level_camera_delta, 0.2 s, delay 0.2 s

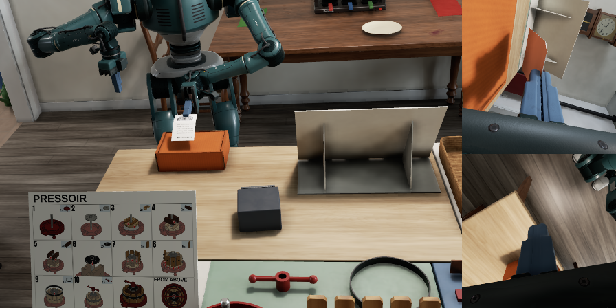R -476 803 1804, -1 100 0, 37 0 93, 0. L -235 873 1694, -9 16 -98, -1 -99 -16, 0. Base. Camera 1021, -5 52 85, 100 9 0

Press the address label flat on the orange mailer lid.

R515505484502515496500 L499501500500500500499 B500501500
